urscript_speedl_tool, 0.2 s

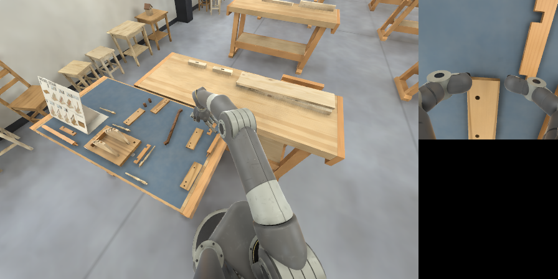R -48 809 659, -2 99 15, 92 7 -39, 40, tips 0 -32 157, 30 122 159, 0 31 160, -30 116 164. Base. Camera 868, 0 84 54, 100 0 0

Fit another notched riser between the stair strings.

speedl(in_tool([0.071, 0.172, -0.026, -0.19, -0.31, 0.04]), a=5)
rq_move(188)
set_thumb([0.000, 0.000, 0.000])
set_index([0.000, 0.000, 0.000])
set_middle([0.000, 0.000, 0.000])
set_ring([0.000, 0.000, 0.000])
set_base([0.000, 0.000, 0.00])
